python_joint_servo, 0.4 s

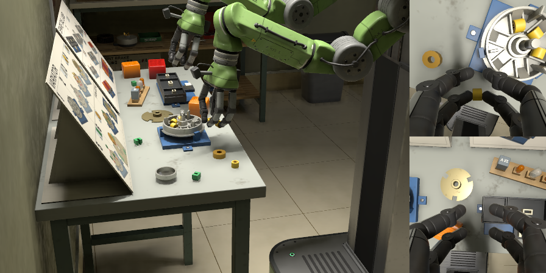R joints -11 -23 73 70 134 125 -128, 528 -117 141, 34 3 -94, 8 -100 0, 30, tips 18 -23 146, 18 23 147, -18 23 146, -18 -23 147. L joints -9 -20 53 82 128 131 -112, 483 155 61, 20 5 -98, 32 -95 2, 10, tips 18 13 146, 18 -13 147, -18 -14 147, -18 14 147. Torso joints 754. Base. Camera 748 1464 605, -17 -90 -40, -98 19 -1
right.servo_j([-0.199, -0.394, 1.272, 1.223, 2.334, 2.185, -2.230])
right.gripper.move(0.030)
right.move_thumb(0.018, -0.023, 0.146)
right.move_index(0.018, 0.023, 0.147)
right.move_middle(-0.018, 0.023, 0.146)
right.move_ring(-0.018, -0.023, 0.147)
left.servo_j([-0.154, -0.349, 0.925, 1.434, 2.229, 2.290, -1.949])
left.gripper.move(0.010)
left.move_thumb(0.018, 0.013, 0.146)
left.move_index(0.018, -0.013, 0.147)
left.move_middle(-0.018, -0.014, 0.147)
left.move_ring(-0.018, 0.014, 0.147)
torso.move(0.754)
base.move(0.000, 0.000, 0.000)

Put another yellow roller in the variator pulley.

right.servo_j([-0.199, -0.384, 1.237, 1.247, 2.334, 2.185, -2.230])
left.servo_j([-0.166, 0.024, 0.962, 0.965, 1.865, 2.667, -1.500])
left.move_middle(-0.018, -0.010, 0.146)
left.move_ring(-0.018, 0.011, 0.146)
torso.move(0.758)
